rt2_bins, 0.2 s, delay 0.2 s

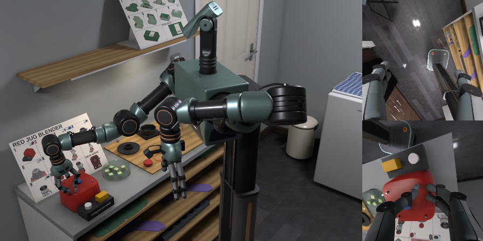R 605 -195 133, -19 -6 -98, 94 29 -20, 15, tips 0 -17 146, 12 15 147, -12 14 146. L 312 327 446, 0 0 -100, 0 -100 0, 126, tips 0 75 145, 12 -74 147, -12 -74 147. Base. Camera 612 1251 1158, -30 -83 -46, -94 35 -2

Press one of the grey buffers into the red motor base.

0 128 128 126 128 128 128 228 128 128 128 128 128 128 128 128 128 128 128 128 128 128 128 0 128 128 128 128 128 128 128 128 128 128 128 128
